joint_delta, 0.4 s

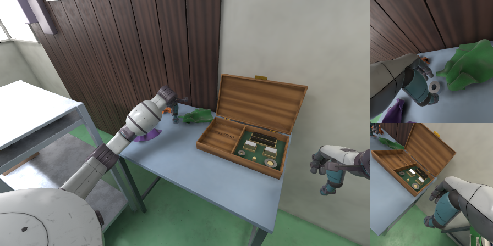R joints 125 73 -68 112 -96 77 -156, 711 -371 1055, 0 0 -100, 97 26 0, 55, tips 21 20 153, 30 95 154, 5 96 154. L joints 99 33 -38 75 24 -94 52, 968 372 898, 1 -1 -100, -80 -61 0, 55, tips 21 -20 153, 30 -96 155, 6 -96 154. Torso joints 297. Base. Camera 239 -205 1554, 65 45 -61, 52 -85 -8

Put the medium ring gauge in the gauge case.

R500500500500500500500499t500500500i500500500m500500500 L484499500499493511507501t500500500i500500500m500501500 B500500500
